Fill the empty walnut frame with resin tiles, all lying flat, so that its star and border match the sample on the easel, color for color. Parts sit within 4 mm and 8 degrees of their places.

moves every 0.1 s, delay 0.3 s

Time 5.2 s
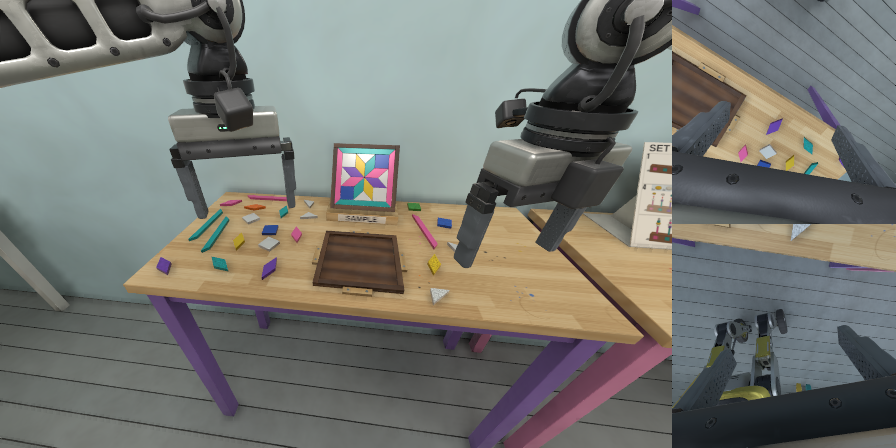C534 R550550306500600500597500524110e608491263 L467546326500600500403500476110e415507278 E486534

hold
B504500506
B513500520
B525501537
R498501503 L498502502 B535502552
B540502560
L498500500 B540502560
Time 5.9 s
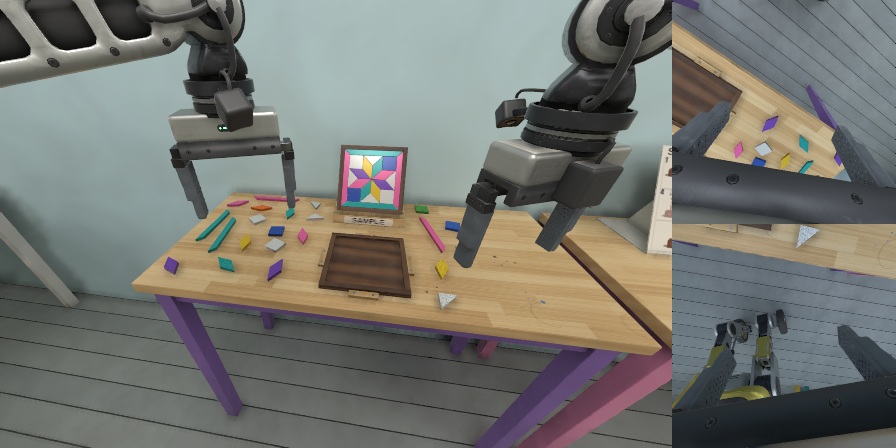C534 R550550306500600501597500524110e607492263 L467546326500600500403500476110e414507279 E486534

B535502553
B526501540
L501499499 B514500522
B506500503
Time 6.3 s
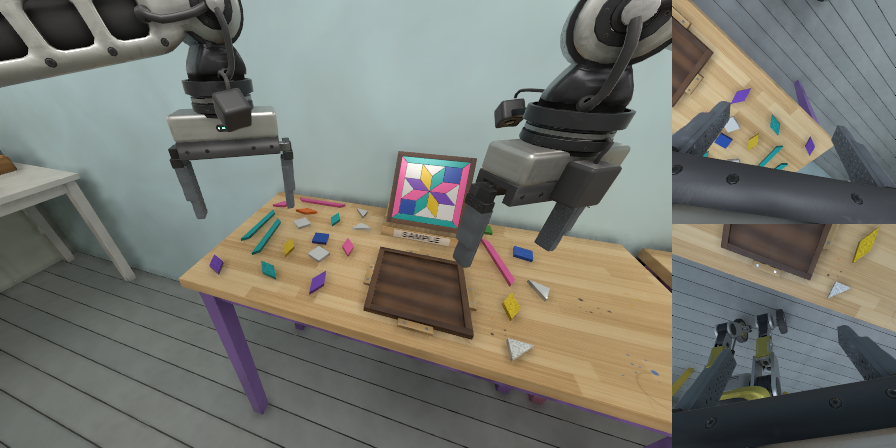C534 R550550306500600500597500524110e607491263 L467546325500600500403500476110e415507278 E486534

R502499497 L503499498 B507500487
B515500474
B525499462
R501501502 L500501503 B533499450
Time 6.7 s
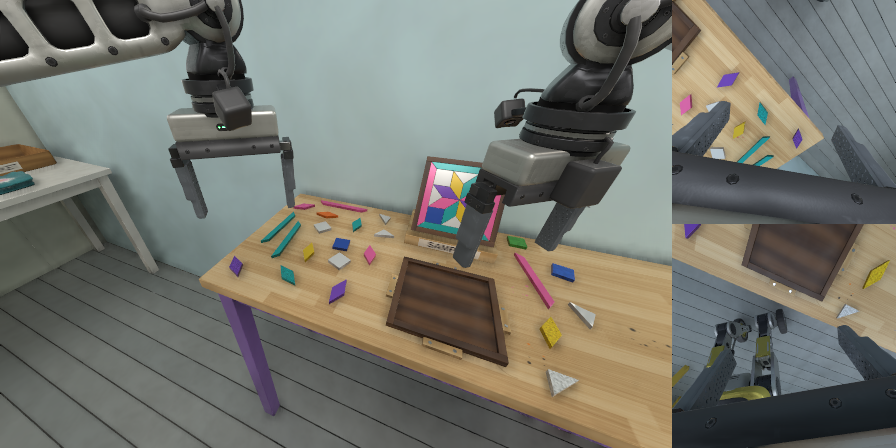C534 R550550306500600500597500524110e607491264 L467546326500600500403500476110e415507279 E486534

B540498441
B544497434
L501501501 B547497429
B549497426
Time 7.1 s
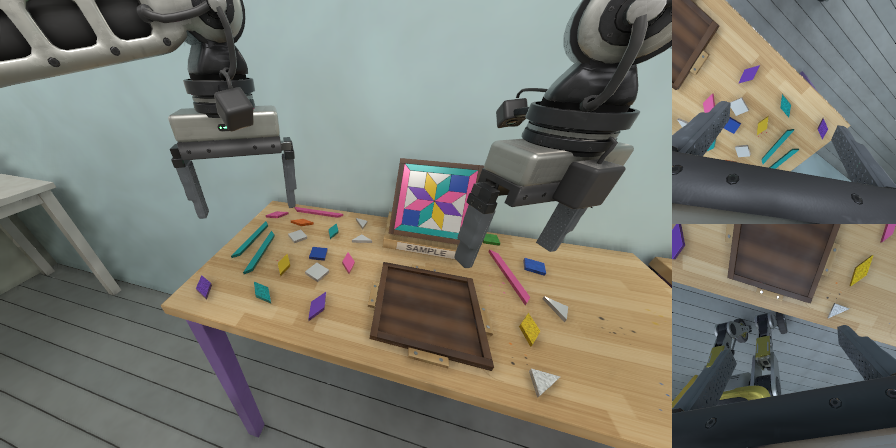C534 R550550306500600500597500524110e608492263 L467546326500600500403500476110e415507279 E486534

B549497426
B548497428
B544497433
B539497440
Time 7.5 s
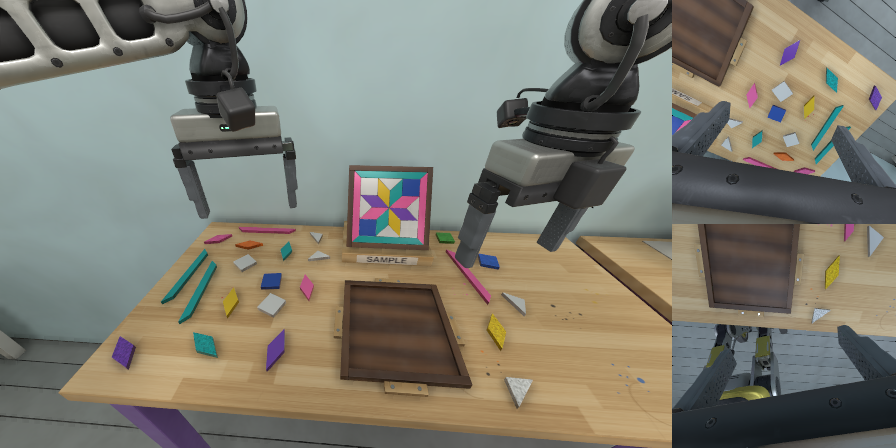C534 R550550306500600500597500524110e608492263 L468546326500600500403500476110e415507278 E486534

B533498449
R500500499 B526499460
L499499499 B518500472
B510500485
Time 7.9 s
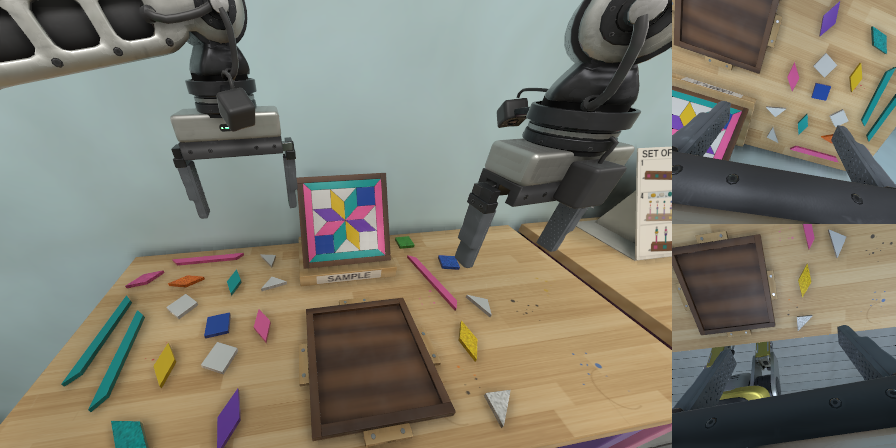C534 R550550306500600500597500524110e608492262 L468547326500600500403500476110e415507278 E486534

R499500499 L499499498
hold
hold
hold
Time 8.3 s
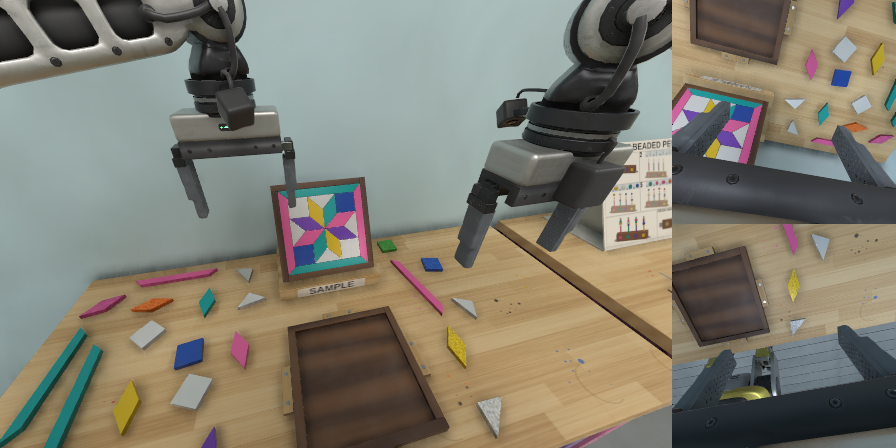C534 R550550306500600500597500524110e608491263 L467546326500600500403500476110e415507278 E486534

hold
E506509
E520531
E538559
E550577
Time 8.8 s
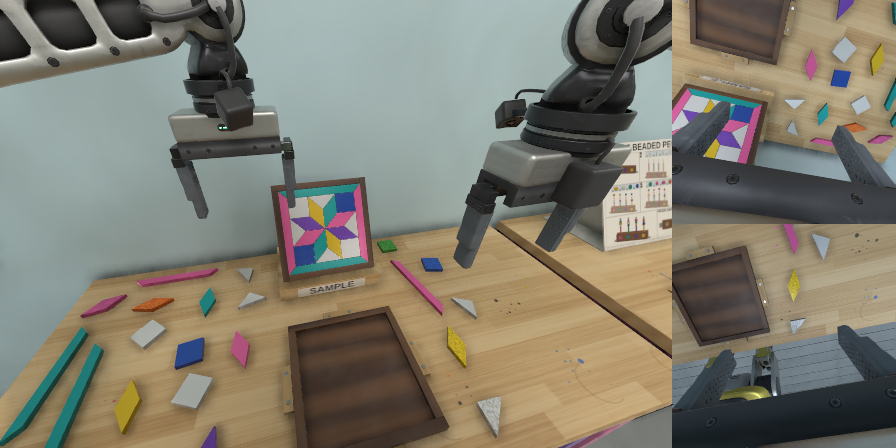C534 R550550306500600500597500524110e608491263 L467546326500600500403500476110e415507278 E486534

E548574
E533550
hold
hold
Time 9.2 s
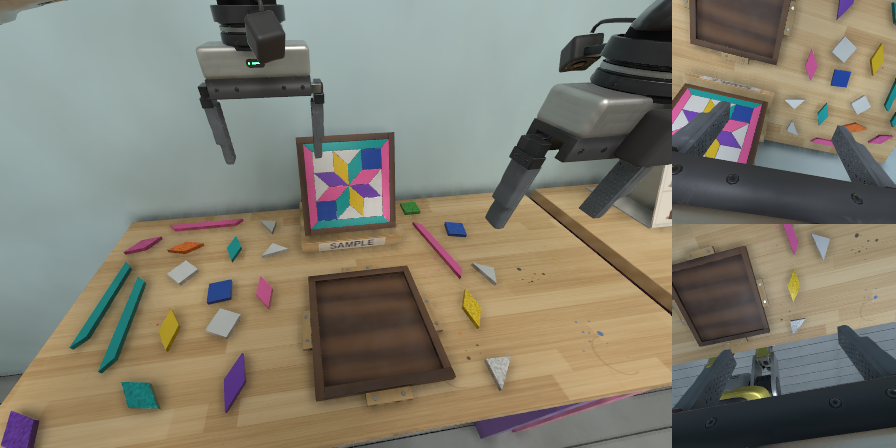C548 R561545299500600500600500508110e612486247 L483541331500600500400500492110e424501293 E495548

hold
hold
hold
hold
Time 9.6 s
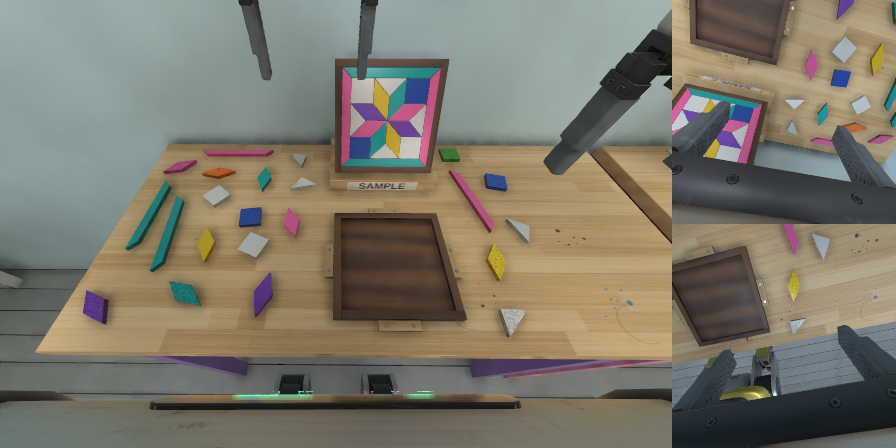C555 R567543295500600500600500500110e613484239 L492539334500600500400500500110e430499300 E500555

R501502500500504500460 L497503503500497500460
R502505499500511500460 L491509507500493500460
R503511498500525500460 L480520516500485499460
R505517497500539500463 L469531526500476498462
R507521497500548500500e493491492 L461538532501470498500
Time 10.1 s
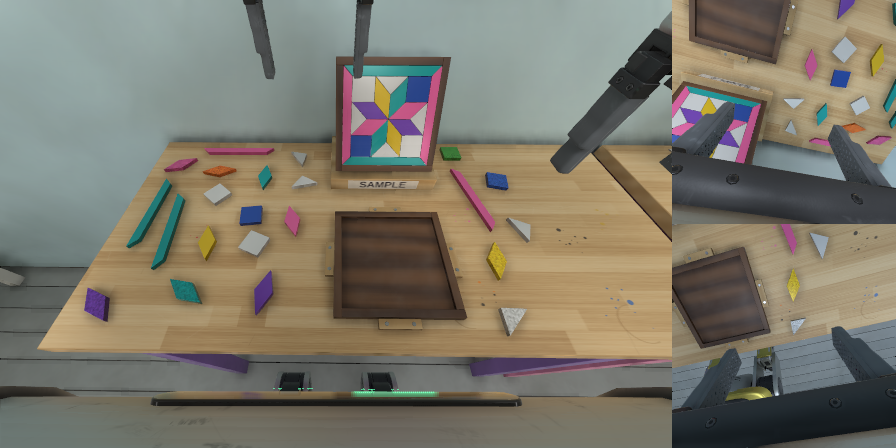C555 R568544294500600500600500492070e613483238 L490540335500600500400500495072e428500301 E500555

R508524496500553500500e490487492 L458542535501467498500
R509524496500555500500e489488494 L456543536501466498500
R509524496500556500500e496496498 L456544536502466498500
R509524496500556500500e503503501 L456544536502466498500
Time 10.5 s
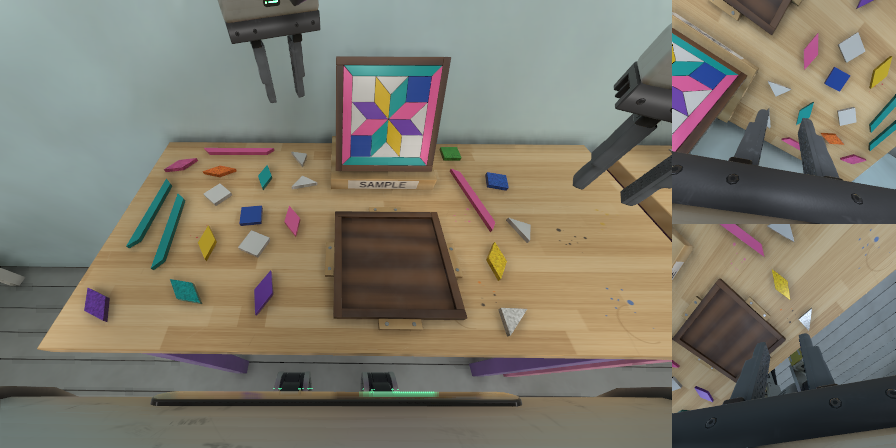C555 R570553293500600500572500431033e610480235 L475556348503600501411503454034e419508301 E500555

R508524496500555500500e501501503 L456543537502466499500
R508524496500555500500e501502503 L456544537503466499500
R508524496500556499500e503504504 L457546536503466499500
R508524496500556499500e501501506 L460544534503469500500
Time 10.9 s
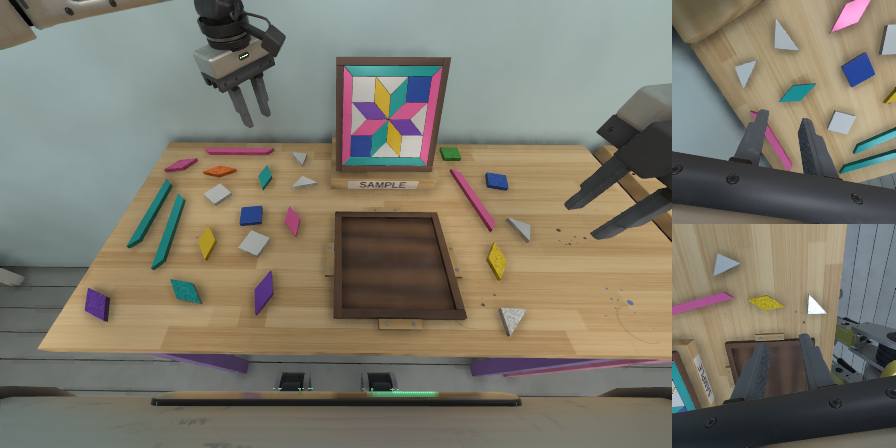C555 R574564291499600500496500400033e609479235 L455575364504600505446506416034e413518301 E500555

R509524496500555500500e500500507 L465539530502473500500
R508522496500551500500e500500507 L476527521502481500500
R507520496500545500500e502503507 L488514512502490500500
R505513497500531500500e505507503 L497505505
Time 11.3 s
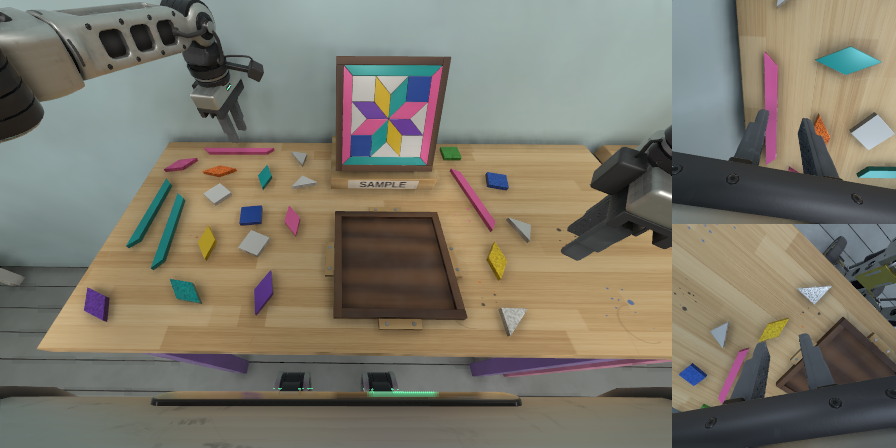C555 R578574289500600500423500436033e610480238 L437594379501600509490509401034e419530304 E500555

R502507499500517500500e504505501
R501502500e501501501 L501499501500500501500
Re500499500
hold
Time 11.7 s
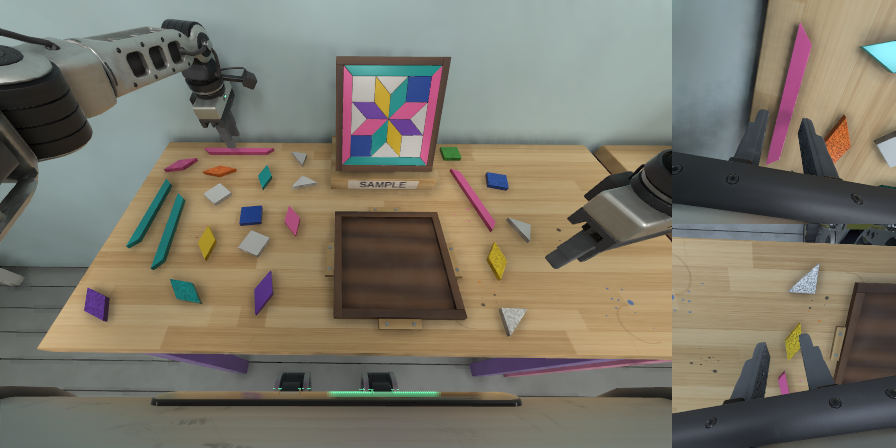C555 R580580288499600500402499480033e611482240 L434598381501599510499510401034e423533305 E500555

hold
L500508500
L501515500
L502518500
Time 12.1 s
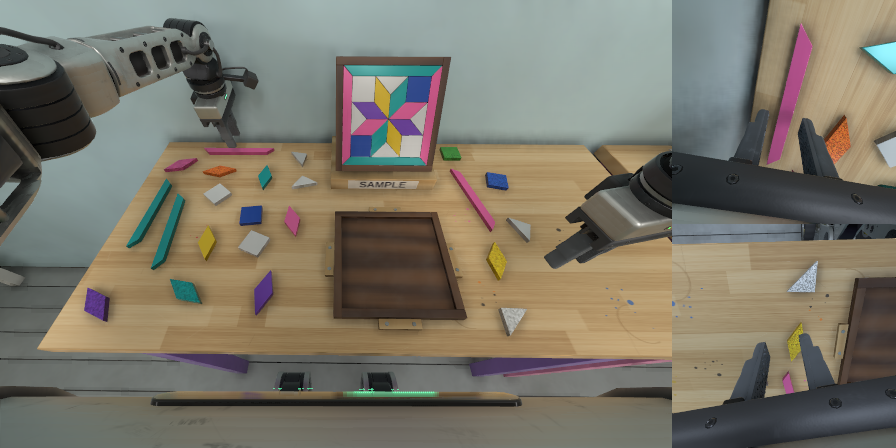C555 R580580288500600500402500481033e611482240 L434598382500599510499510401034e424533306 E500555

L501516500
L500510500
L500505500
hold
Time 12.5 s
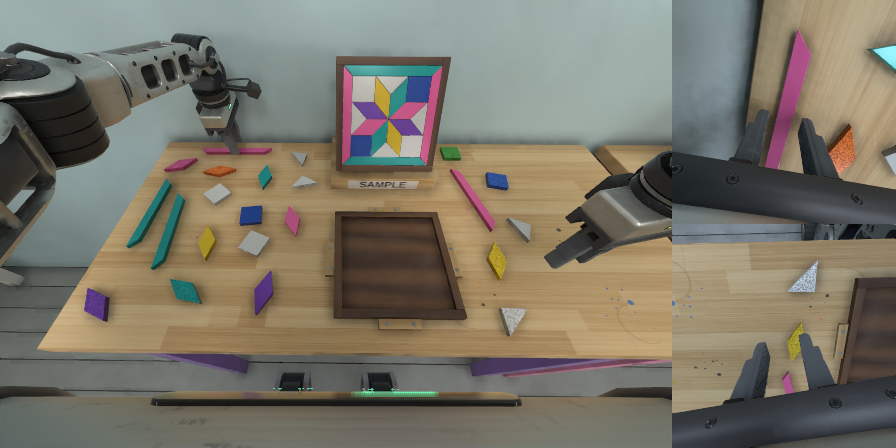C555 R580580288500600500402500480033e611482240 L434604382500599510499510401034e425536306 E500555

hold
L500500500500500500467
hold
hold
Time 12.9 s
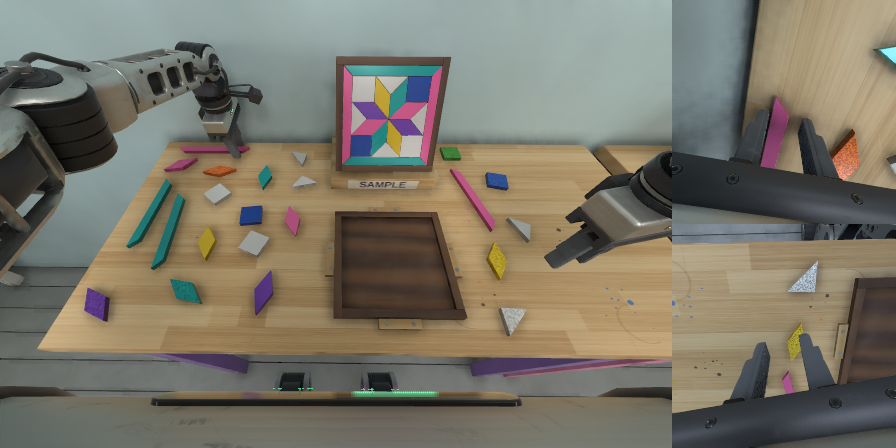C555 R580580288500600500402500480033e611482240 L434606382500599510499510401034e426538306 E500555

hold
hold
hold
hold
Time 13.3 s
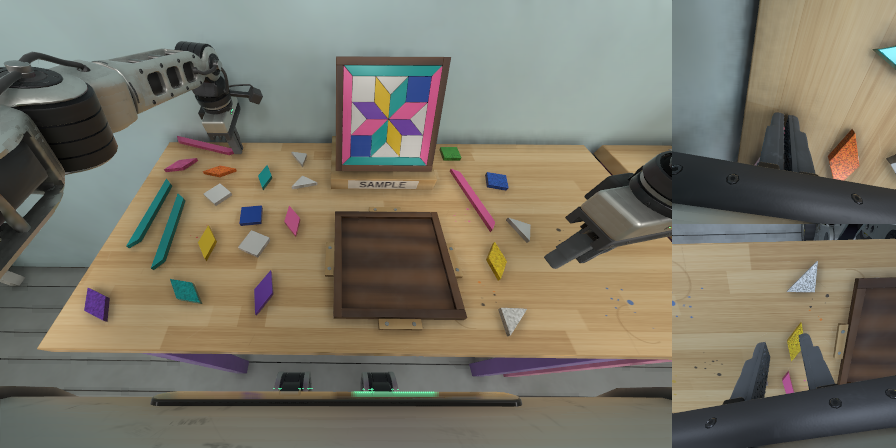C555 R580580288500600500402500480033e611482240 L434606382500599510499510401004e426537306 E500555

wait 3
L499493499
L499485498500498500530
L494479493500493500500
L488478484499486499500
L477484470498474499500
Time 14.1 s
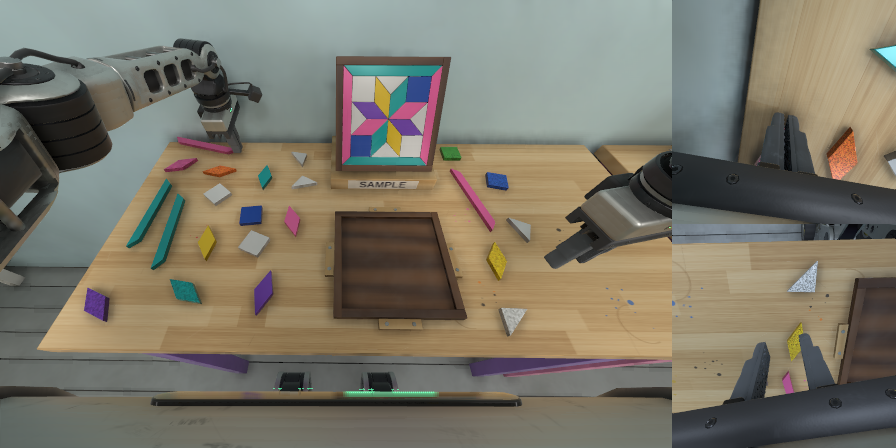C555 R580580288500600500402500480033e611482240 L434603381499599510501510401012e424535305 E500555

L469492458497463499500
L465497450497456498500
L463499447497453498500
L462501446497452498500e456492460
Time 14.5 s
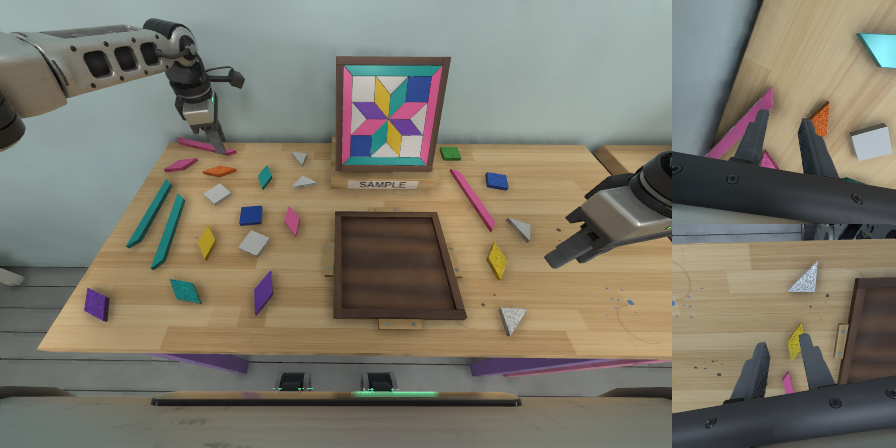C555 R580580288500600500402500480033e611482240 L425596369497600508537508407033e405528298 E500555

L462504446497452497500e460495456
L465505450498455497500e465501455
L469506455499460497500e472503458
L478504469499472498500
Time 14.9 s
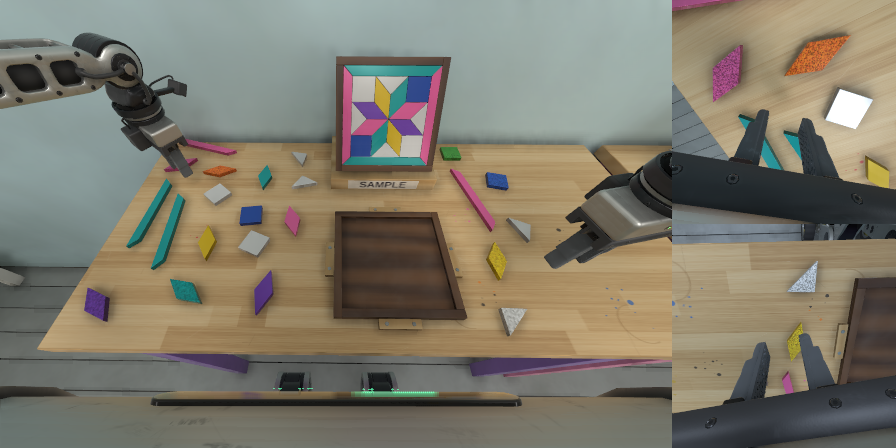C555 R580580288500600500402500480033e611482240 L409596346497600502589503454033e384524280 E500555

L488502484499484499500
L495501494499493500500
hold
hold
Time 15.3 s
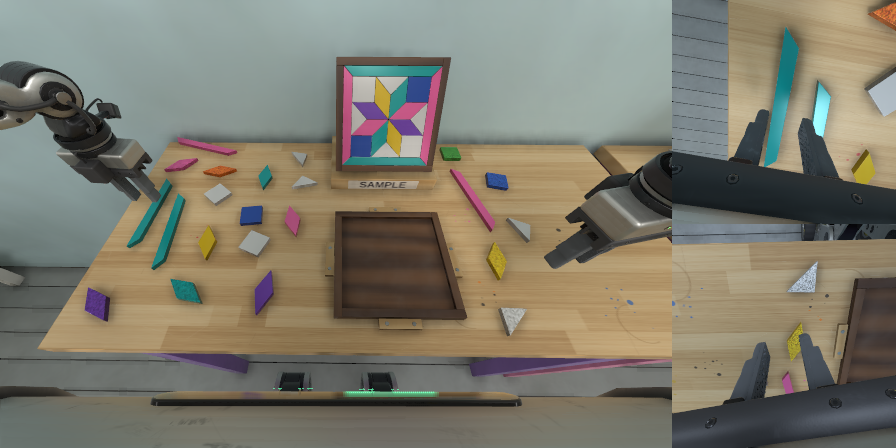C555 R580580288500600500402500480033e612482240 L399598332500600501600500496033e376525266 E500555

hold
L500508501
L500516501
L499518501
L499515501
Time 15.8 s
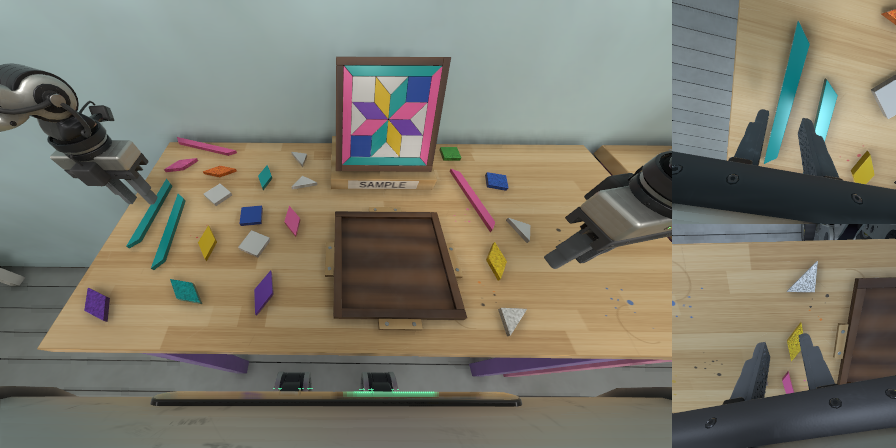C555 R580580288500600500402500480033e611482240 L399599332500600500600500498033e376526266 E500555

L500510500
L501505500
hold
hold
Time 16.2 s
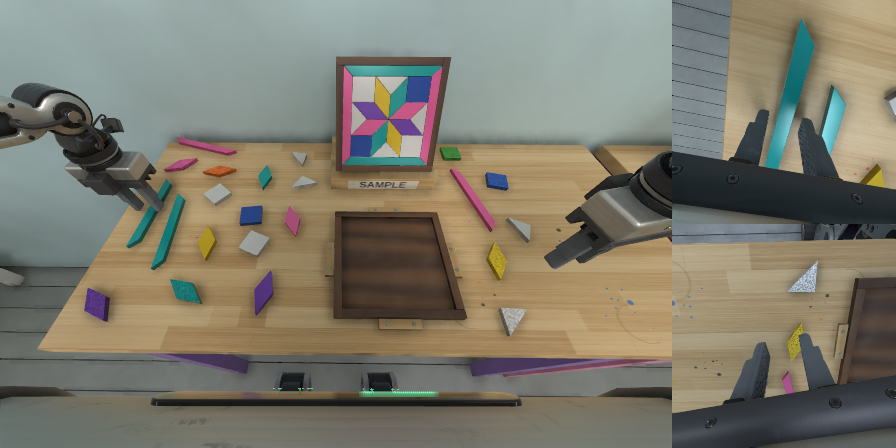C555 R580580288500600500402500480033e611482240 L398606332500600500600500498033e377528267 E500555

L500500500500500500467
hold
hold
hold
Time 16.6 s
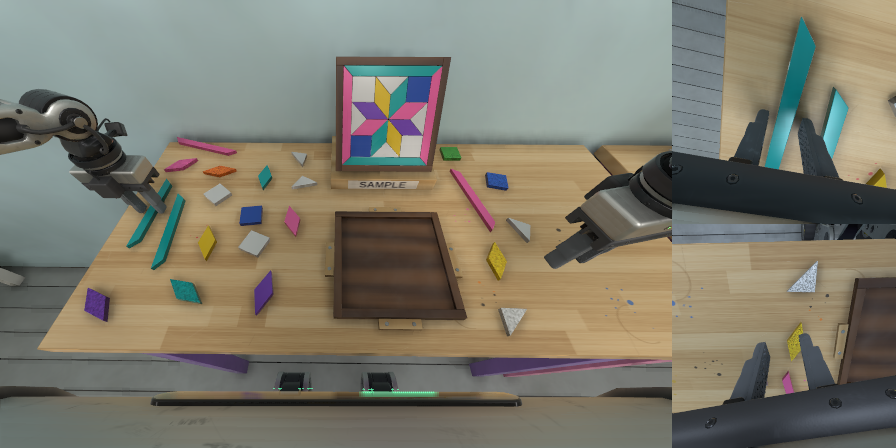C555 R580580288500600500402500480033e611482240 L399607332500600500600500498033e377528268 E500555

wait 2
L500494500
L502487500500501500500
L510482500500504500500
L521481499500508500500
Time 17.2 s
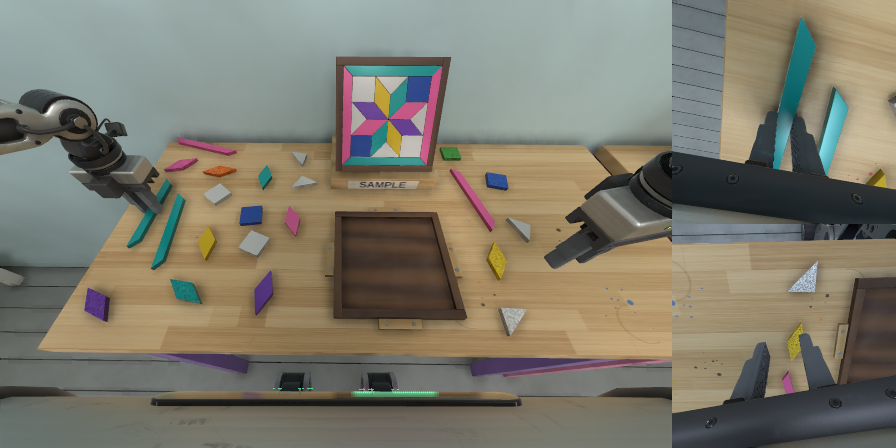C555 R580580288500600500402500480033e611482240 L399606332500600500600500498017e376527267 E500555

L540486497500514500500
L557492496500520500500e511493519
L566497496501523500500e516493526
R500500500 L569499496501524499500e521496531
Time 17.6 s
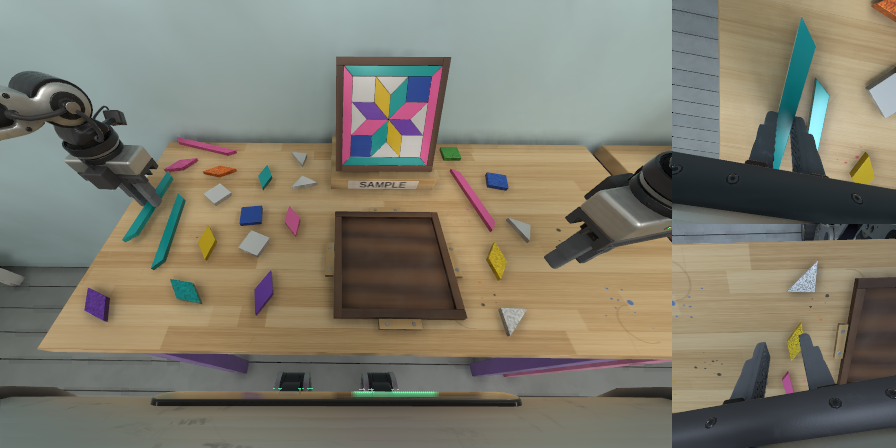C555 R580580288500600500402500480033e611482240 L405599332500600500599500489017e377525269 E500555

L570500496500524499500e526497534
L570500495500524499500e532497536
R500500500500501500500 L570500495501525499500e536498535
L570500495501525499500e542500535
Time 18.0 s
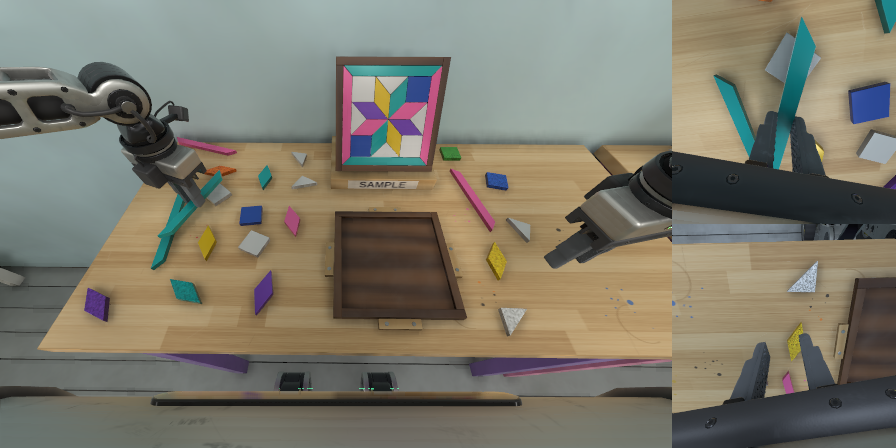C555 R580581288500600500402500480033e611482240 L434598330500600502589501455017e387524282 E500555

L570500495501524499500e547501533
R500501500 L570500496500524498500e550501529
L570500496500525498500
L570500495501525499500
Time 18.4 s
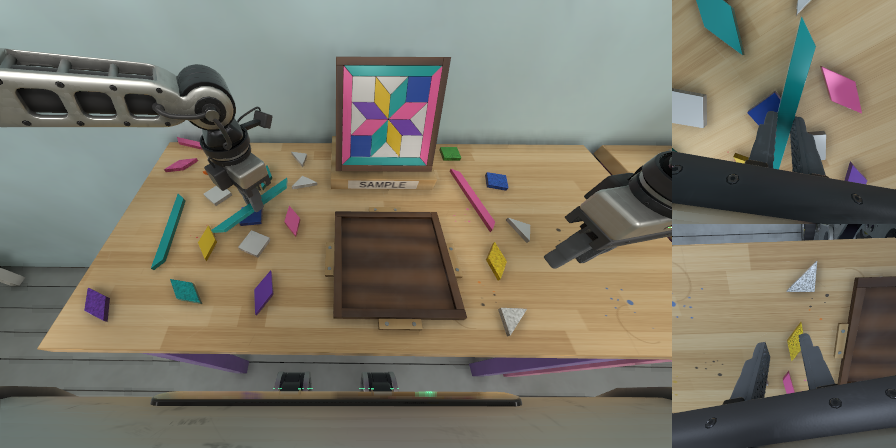C555 R580580288500600500402500481033e611482240 L465598327501600502567501425017e405523298 E500555

L570502495501524499500
L569503496501524498500
L565504496500523498500
L557505496500520499500
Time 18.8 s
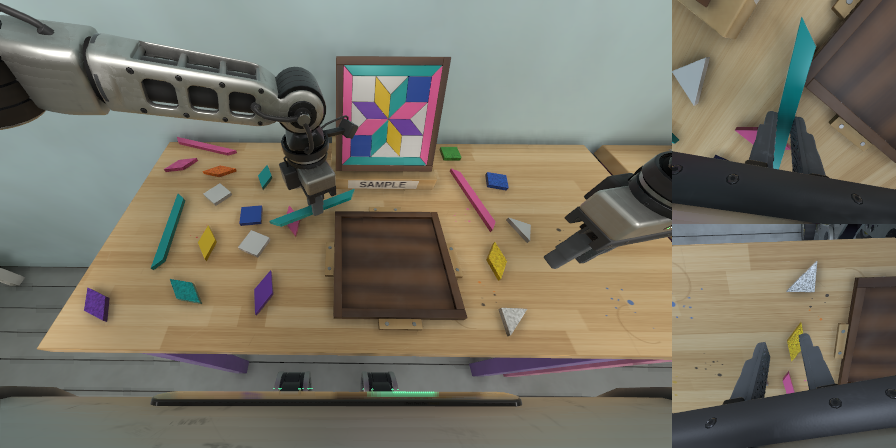C555 R580580288500600500402500481033e611482240 L496598325503600501534500406017e431525307 E500555

L538504498501513499500
L519502500501507499500
L506501501
hold
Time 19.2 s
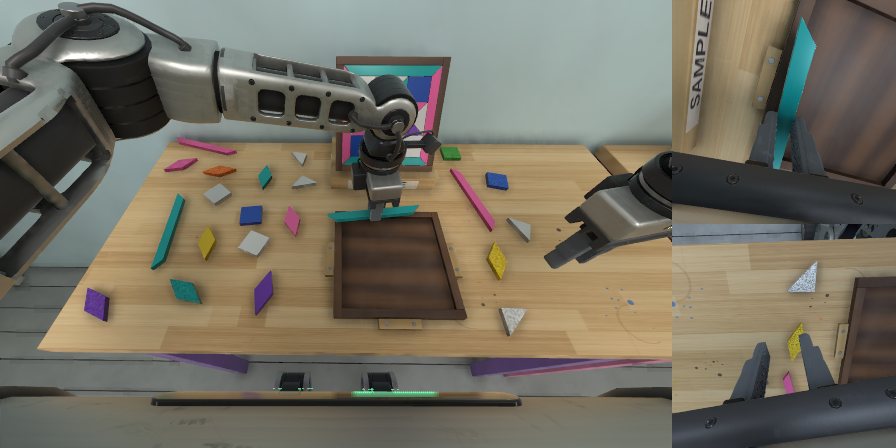C555 R580580288500600500402500481033e611482240 L523600323505600499503499400017e453529307 E500555

L500500500
hold
hold
L499502501
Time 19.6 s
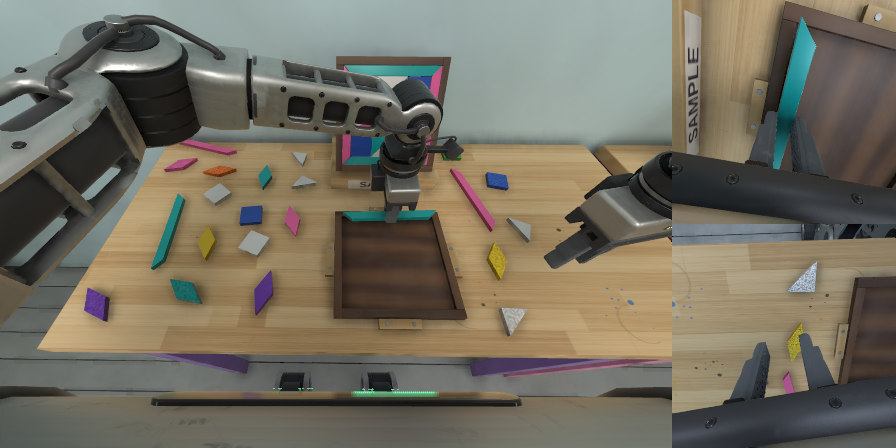C555 R580580288500600500402500481033e611482240 L526600323506600500499500400017e454530307 E500555

L500505501
L500506500
L500505500
L499504500
L498503500
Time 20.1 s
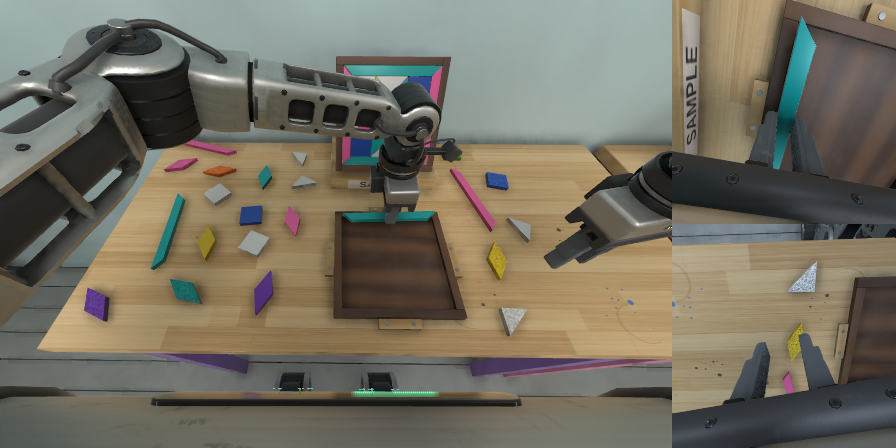C555 R580580288500600500402500481033e611482240 L526602323505600500499500400017e454530307 E500555

L497502500500500501500
L498502500500500503500
L499502500500500504500
L500502501500500503500
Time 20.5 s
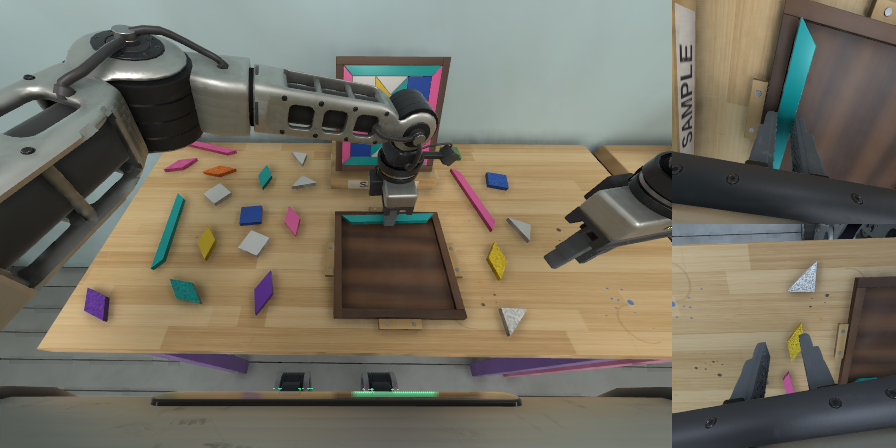C555 R580580288500600500402500481033e611482240 L525603323505600500499500400017e454531307 E500555

L500501501500500502510
L500501500500500501508
hold
hold
